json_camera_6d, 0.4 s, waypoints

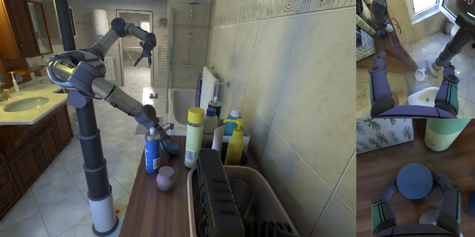R -23 119 731, 57 78 25, -16 41 -90, 50, tips 0 -32 96, 8 28 97, -8 30 97. L -192 -295 1005, -21 89 -39, -88 0 47, 83, tips 0 50 96, 8 -49 97, -8 -49 97. Camera 441, 4 -91 -42
{"right": {"position": [-0.023, 0.119, 0.731], "rotation": [0.805, -0.472, -0.360, -0.162, 0.409, -0.898], "gripper": 0.050, "thumb": [0.000, -0.032, 0.096], "index": [0.008, 0.028, 0.097], "middle": [-0.008, 0.030, 0.097]}, "left": {"position": [-0.192, -0.295, 1.005], "rotation": [-0.421, -0.447, -0.789, -0.882, -0.003, 0.472], "gripper": 0.083, "thumb": [0.000, 0.050, 0.096], "index": [0.008, -0.049, 0.097], "middle": [-0.008, -0.049, 0.097]}}

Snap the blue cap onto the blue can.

{"right": {"position": [-0.023, 0.119, 0.730], "rotation": [0.799, -0.473, -0.372, -0.177, 0.407, -0.896], "gripper": 0.043, "thumb": [0.000, -0.032, 0.096], "index": [0.008, 0.026, 0.097], "middle": [-0.008, 0.023, 0.097]}, "left": {"position": [-0.192, -0.295, 1.004], "rotation": [-0.421, -0.447, -0.789, -0.882, -0.002, 0.472], "gripper": 0.083, "thumb": [0.000, 0.050, 0.096], "index": [0.008, -0.049, 0.097], "middle": [-0.008, -0.049, 0.097]}}
